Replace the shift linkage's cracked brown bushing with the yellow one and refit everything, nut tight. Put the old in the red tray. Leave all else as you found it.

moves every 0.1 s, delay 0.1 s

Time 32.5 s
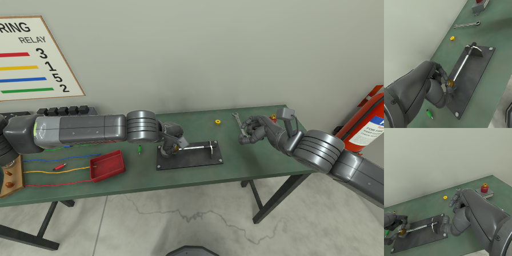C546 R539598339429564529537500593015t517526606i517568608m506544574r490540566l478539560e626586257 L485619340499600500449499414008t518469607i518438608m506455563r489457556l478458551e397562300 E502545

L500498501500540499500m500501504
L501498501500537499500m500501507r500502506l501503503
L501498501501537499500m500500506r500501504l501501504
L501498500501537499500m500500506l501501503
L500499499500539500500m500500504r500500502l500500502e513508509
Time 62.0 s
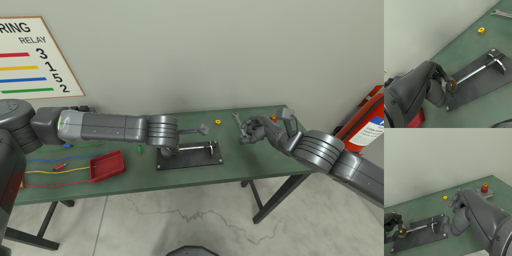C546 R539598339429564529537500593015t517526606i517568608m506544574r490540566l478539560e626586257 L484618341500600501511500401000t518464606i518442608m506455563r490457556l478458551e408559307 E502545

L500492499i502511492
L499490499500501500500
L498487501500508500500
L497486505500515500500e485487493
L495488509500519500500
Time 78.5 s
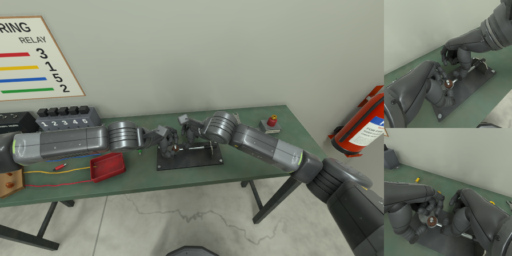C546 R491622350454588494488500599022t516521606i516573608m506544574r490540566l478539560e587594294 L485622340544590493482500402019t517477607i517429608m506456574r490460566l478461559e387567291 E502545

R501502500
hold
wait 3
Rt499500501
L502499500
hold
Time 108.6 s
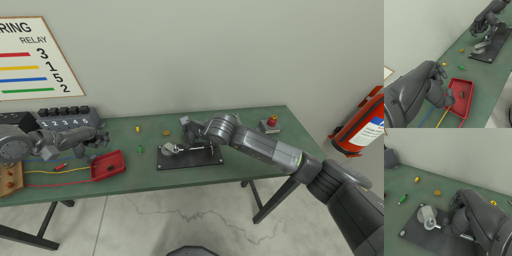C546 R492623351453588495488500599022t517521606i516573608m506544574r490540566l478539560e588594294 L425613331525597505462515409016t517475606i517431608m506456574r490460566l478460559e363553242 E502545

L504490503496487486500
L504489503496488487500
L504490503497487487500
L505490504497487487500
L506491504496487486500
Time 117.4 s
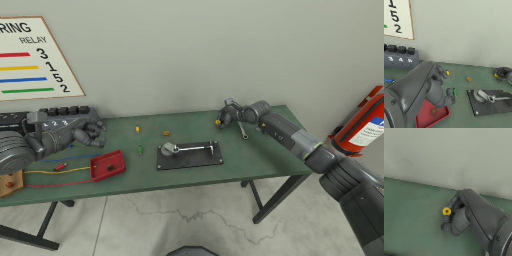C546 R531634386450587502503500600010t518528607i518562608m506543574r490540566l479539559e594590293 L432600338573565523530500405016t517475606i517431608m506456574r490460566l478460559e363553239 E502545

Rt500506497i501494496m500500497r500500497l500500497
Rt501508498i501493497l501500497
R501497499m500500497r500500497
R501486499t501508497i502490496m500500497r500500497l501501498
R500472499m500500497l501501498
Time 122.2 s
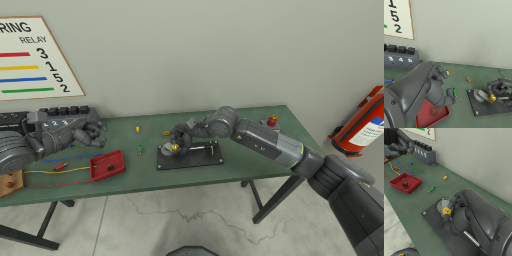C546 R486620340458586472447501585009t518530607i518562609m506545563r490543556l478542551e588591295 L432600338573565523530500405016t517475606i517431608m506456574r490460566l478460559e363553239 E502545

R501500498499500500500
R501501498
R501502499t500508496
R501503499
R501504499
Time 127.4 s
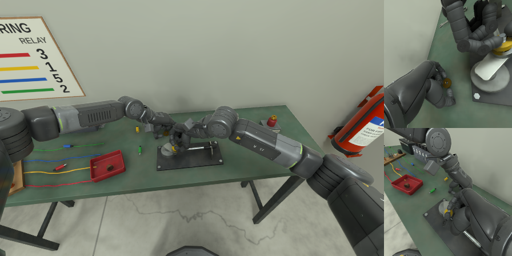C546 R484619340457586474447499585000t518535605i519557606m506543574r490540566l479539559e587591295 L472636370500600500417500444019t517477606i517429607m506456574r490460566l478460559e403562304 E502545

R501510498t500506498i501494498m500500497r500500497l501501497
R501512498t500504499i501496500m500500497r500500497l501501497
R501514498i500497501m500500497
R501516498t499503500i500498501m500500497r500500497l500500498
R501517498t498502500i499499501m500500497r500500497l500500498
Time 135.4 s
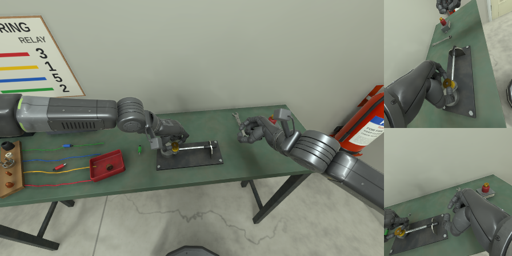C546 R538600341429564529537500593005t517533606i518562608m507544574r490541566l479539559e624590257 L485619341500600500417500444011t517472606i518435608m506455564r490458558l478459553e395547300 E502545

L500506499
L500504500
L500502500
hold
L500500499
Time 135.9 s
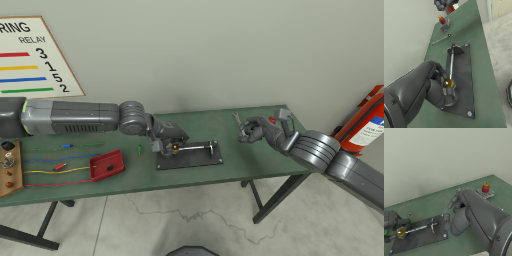C546 R538600341429564529537500593005t517533606i518562608m507544574r490541566l479539559e624590257 L485622341500600500417500444011t517472606i518435608m506455564r490458558l478459553e396548300 E502545

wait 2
Lt500499500i500502499
L499499499t501500500i500501500
Lt500501500i500499500
L499498500t500502500i500498500
L500498500t499503500i500498500
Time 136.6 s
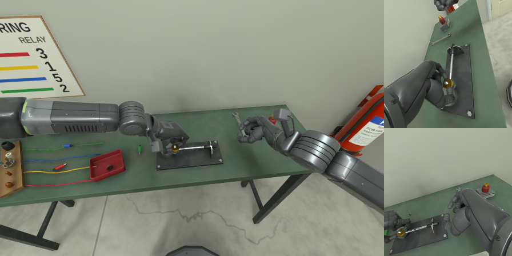C546 R538600341429564529537500593005t517533606i518562608m507544574r490541566l479539559e624590257 L485622341500600500417500444013t518472607i518434608m506455564r490458558l478459553e395548300 E502545

Li500498500
L500498499i500498500m500500501r500500501l500500501
L499497499m500501505r500500502
L499494499i499499500m500500506r501503504l500500502
L499491500m500500506r501503504l501502503
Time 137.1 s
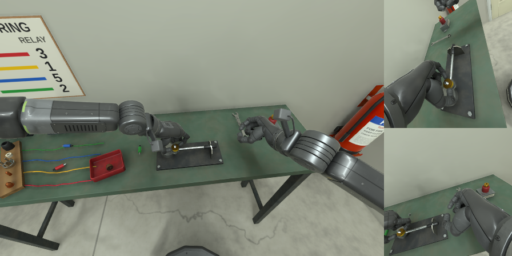C546 R538600341429564529537500593005t517533606i518562608m507544574r490541566l479539559e624590257 L485621341500600500417500444017t517475607i518431608m506456566r490458559l478459553e395548300 E502545

L499484503500503500500m500500505l501502503e500488499
L496479507500506500500m500501504r500500502l501501503
L491481519500511500500l500500502
L486488530500515500500r500500502l500500502
R499499499 L484493538500517500500r500500502l500500502
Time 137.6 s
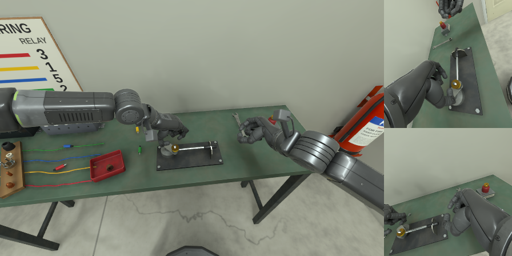C546 R538600341429564529537500593005t517533606i518562608m507544574r490541566l479539559e624590257 L483614345499600500413500452017t517475607i517431608m506457574r491461563l479461557e395544299 E502545

L483498539500518500500
L483500539500519499500r499499501
L484504536500519499500
L487514529500518500500
L490525522501516500500r500499501
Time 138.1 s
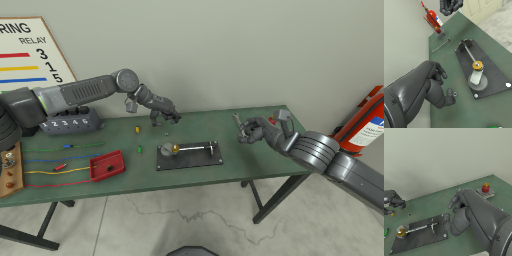C546 R538600340429564529537500593005t517533606i518562608m507544574r490541566l479539559e624590257 L475613364500600499402500481017t517475607i517431608m506457574r490461565l479461559e402554304 E502545

L493530512501510500500e519518508
L496529504e510513503
L499523499
L500516499
L499508499
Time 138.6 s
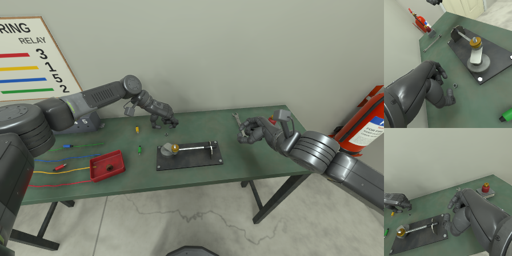C546 R538600340429564529537500593005t517533606i518562608m507544574r490541566l479539559e624590257 L472627370501600499400501497017t517475607i517431608m506457574r490460566l479461559e410563308 E502545

hold
hold
hold
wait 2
L500505499500503500500t500497500i500503500
L500512499500506500500t500498499i500502499r500500499
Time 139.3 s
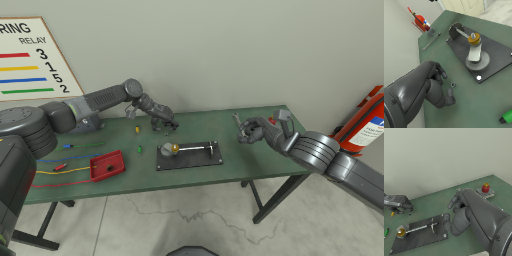C546 R538600340429564529537500593005t517533606i518562608m507544574r490541566l479539559e624590257 L472629370500600500400500497017t517475607i517431608m506457574r490460566l479461559e411564308 E502545

L501514498500508500500t501496499i501504499m500500497r500500497l500500498
L501511498501507500500t500499500i500501500m500500501r500500499l500500501
L500508498t500499500i500502500m500499500l501500500
L500506499m500500502r500500502l500500501
L499503499r500500501
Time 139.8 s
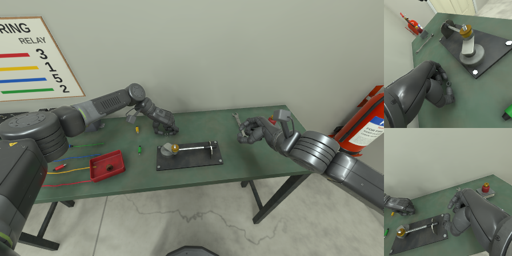C546 R538600340429564529537500593005t517533606i518562608m507544574r490541566l479539559e624590257 L472636370500600500400500507012t517472606i517434607m506456574r490460565l479461559e415568309 E502545

L499501499t500497499i500504499m500500498r500500498l500500498
L499500499t500499500i500501500m500499500r500499500l501500500
Li500500501m500500501r500500501l500500501
Ll500500501
Li499498501m500500501
hold
Lt500496501i500504501
hold
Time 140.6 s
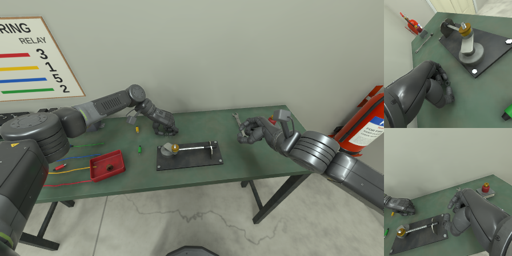C546 R538600340429564529537500593005t517533606i518562608m507544574r490541566l479539559e624590257 L472637370500600500400500507010t517471606i518436607m506457574r490460566l479461560e415569309 E502545

Lt500496500
Lt501497500i501505500
hold
Lt500499500i500501500
Lt500494496i501507496m500500498r500500498l500500499
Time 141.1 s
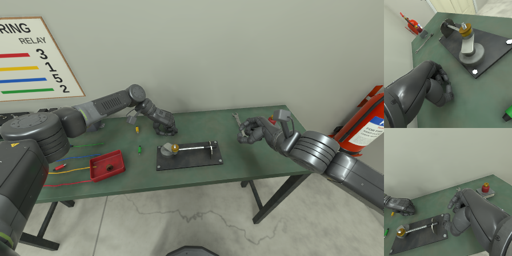C546 R538600340429564529537500593005t517533606i518562608m507544574r490541566l479539559e624590257 L472636370500600500400500507002t518466607i519441608m506456574r490460566l479461560e415569309 E502545

Lt502485490i503515490m500500497r500500497l501500497
Lt503479486i505521485m500500497
Lt503480487i505520486m500500497r500500497l501499497
Lt502479487i504521486m500500497r500500497l501500497
Lt502480487i505520487m500500497l500500498
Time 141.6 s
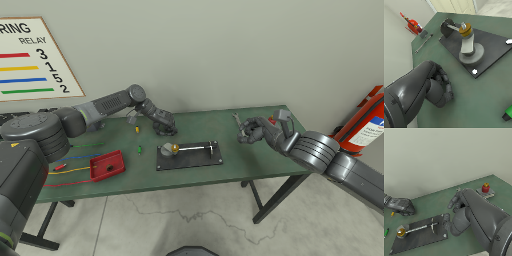C546 R538600340429564529537500593005t517533606i518562608m507544574r490541566l479539559e624590257 L472636370500600500400500507001t518465606i518442607m506456571r490460563l479460556e415569309 E502545

Lt501481488i504519488m500500497r500500497l500500498
Lt501483489i503518489m500500497l500500498
Lt501485490i504516490m500500497r500499497l500499498
Lt501486492i503515491m500500497l500499498
L499499499t501487493i503514492m500500497r500499498
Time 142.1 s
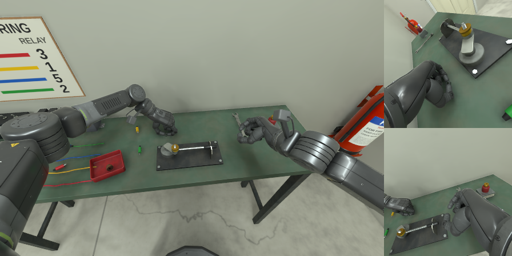C546 R538600340429564529537500593005t517533606i518562608m507544574r490541566l479539559e624590257 L472636370500600500400500507001t518466606i518442608m506456566r490460558l479460553e415569309 E502545

L499497499t501488493i503513493m500499498l500499499
L500495499i503512493r499499499l500499499
L500491499t500489494m500499499
L500484499500501500500t500490494i501511493r500499499
L499475499t501491495i496510494r500499499
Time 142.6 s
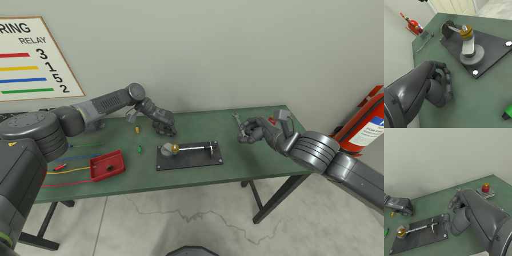C546 R538600340429564529537500593005t517533606i518562608m507544574r490541566l479539559e624590257 L472634370500600500400500507001t517465606i525443608m506455563r490458557l478458551e414568309 E502545

L500464498500503500500i496509494e496480502
L501454497500504500500r500499499e496474503
L506456487500505500500t502491495i502509494
L512469471500506500500t501492496i502509495
L518483458500506500500i502508495
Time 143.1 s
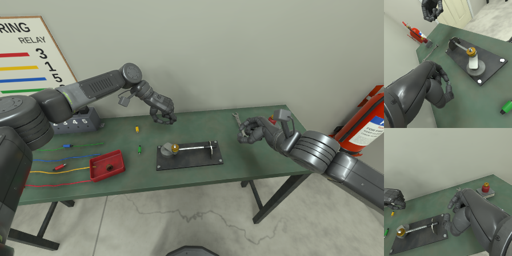C546 R538600340429564529537500593005t517533606i518562608m507544574r490541566l479539559e624590257 L474615367500600500401500513002t518466606i518442608m506455563r490457556l478458551e411558309 E502545

L520493453499506500500e483493491
L519499455499504500500e487495493
L517501461e489496494
L513501469500501500500e491498495
L509500477t501491495i501509494e493498496
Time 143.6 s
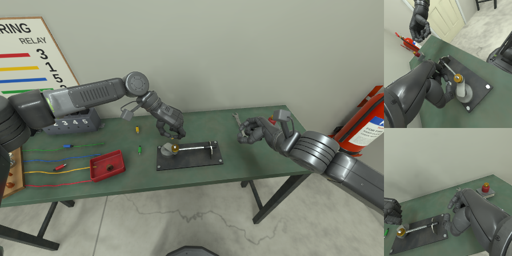C546 R538600340429564529537500593005t517533606i518562608m507544574r490541566l479539559e624590257 L483613346499600500402499520002t518466606i519443608m506455563r490457556l478458551e403555305 E502545

L506499486
hold
L500499498
Lt500490495i502510494
hold
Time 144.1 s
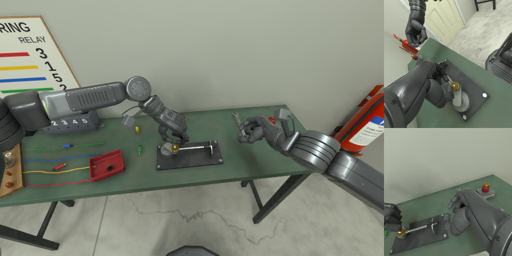C546 R538600340429564529537500593005t517533606i518562608m507544574r490541566l479539559e624590257 L485613341499600500402499521002t518466606i518443608m506455563r490457556l478458551e401554304 E502545

hold
L499504499
L499509499
L500509499
L500505500
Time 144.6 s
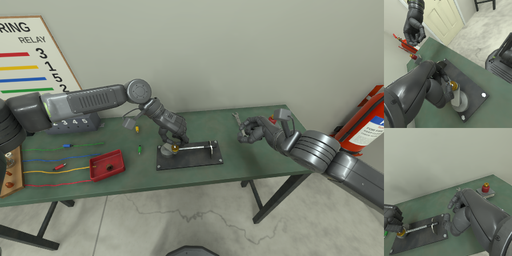C546 R538600340429564529537500593005t517533606i518562608m507544574r490541566l479539559e624590257 L485616341500600500402500521002t518466606i518443608m506455563r490457556l478458551e401555304 E502545

L500503500
L499503499
L499502499
L499502499
L500502499
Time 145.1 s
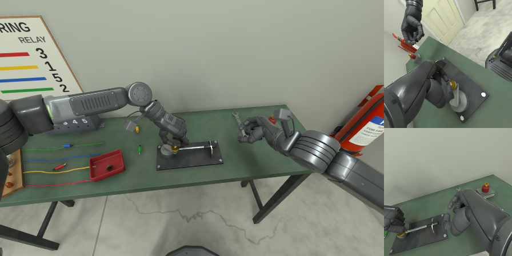C546 R538600340429564529537500593005t517533606i518562608m507544574r490541566l479539559e624590257 L485618341500600500402500521002t518466607i518443608m506455563r490457556l478458551e401556304 E502545

L500502499
hold
Li502511494
Lt500489494
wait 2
L500502499500503499500
L500502499499506499500
L500502499499510500500
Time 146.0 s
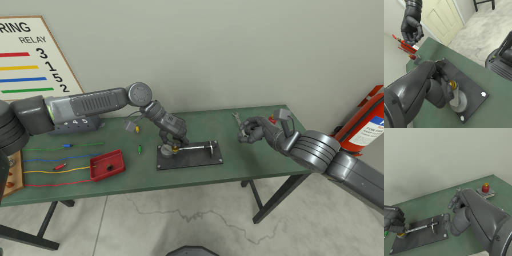C546 R538600340429564529537500593005t517533606i518562608m507544574r490541566l479539559e624590257 L485618341501600500403501523002t518466606i518443608m506455563r490457556l478458551e402557304 E502545

L500502498500514500500
L500502498500520500500e515502508
L500502498500526500500
L501502498500533501500
L501502497500538500500
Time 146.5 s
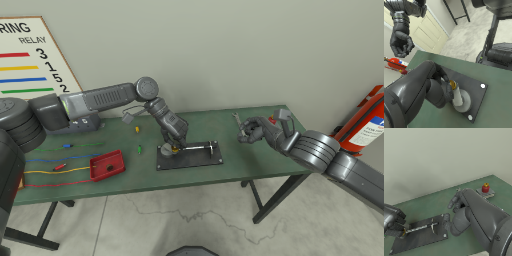C546 R538600340429564529537500593005t517533606i518562608m507544574r490541566l479539559e624590257 L485618341501600500416501554002t518466606i518443608m506455563r490457556l478458551e408558307 E502545

L500502497500541500500e537502514
L500502497500542500500
L500502497500542500500
L500502497500539500500e536498509
L500502498500526500500
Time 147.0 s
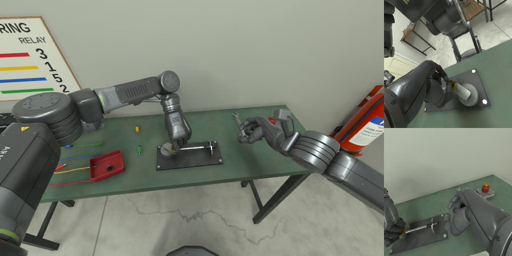C546 R538600340429564529537500593005t517533606i518562608m507544574r490541566l479539559e624590257 L485618340501600499471501596002t518466606i518443608m506455563r490457556l478458551e425560314 E502545

L500502498t500488494i502512493
hold
hold
L499499499
hold
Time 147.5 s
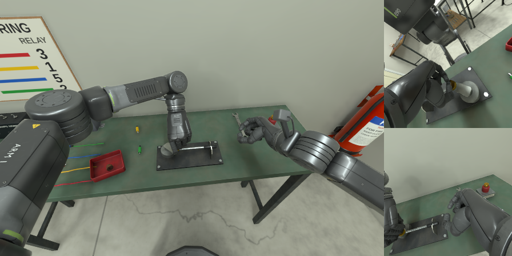C546 R538600340429564529537500593005t517533606i518562608m507544574r490541566l479539559e624590257 L485618340500600499487501599002t518466606i518443608m506455563r490457556l478458551e431559315 E502545

hold
hold
L499499499
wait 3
L500501499500497500500t500491496i502509495
L500502498500493500500t500497499i501503499
L500502499500483500500t500501500i500499500
L500502499500473500500t500502500i499498500
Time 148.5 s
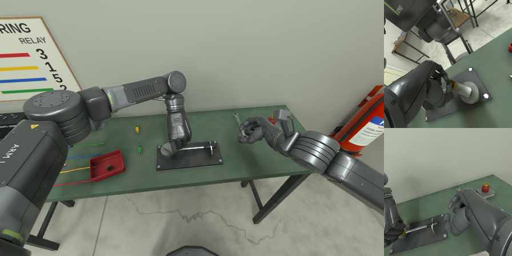C546 R538600340429564529537500593005t517533606i518562608m507544574r490541566l479539559e624590257 L486618340500600500480501598002t518467606i519443608m506455563r490457556l478458551e430559315 E502545

L499502500500461500500t500503500i499497500e466502491
L498501500500453500500t500503500i499497500
L498500500500449500500t501504500i500497500
L498498499500448499500t501503500i500498500e453496480
L498498500500447499500i500498500m500500501r500500501
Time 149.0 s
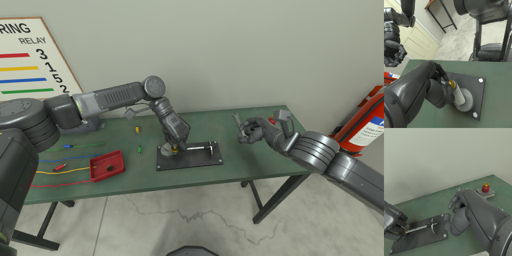C546 R538600340429564529537500593005t517533606i518562608m507544574r490541566l479539559e624590257 L486619340499600500419500558009t518471606i518439608m506455563r490457556l478458551e413560309 E502545

L498498500500448499500t500498500m500501505r500501502l501502503
L499498500500454499500t499498500m500502507r500502506l501502505e473480484
L499498500501461499500t499498500m500502508r500501504l500501504
L499499500501465500500m500500506r500501503l500501502e492471494
L499499498500466500500m500499504r500502503l500500502e494480495
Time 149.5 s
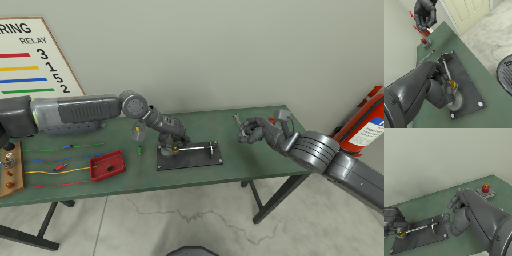C546 R538600341429564529537500593005t517533606i518562608m507544574r490541566l479539559e624590257 L485619341500600500402500481008t518470606i518437608m506457571r490459561l478460555e397552301 E502545

L499499498499467499500r500502503e495498496
L499499498499467499500m500500502r500501503e493520495
L499500499500463500500l500500502e495536496
L498499500501456500500e503539500
L498500500501452500500r500499501
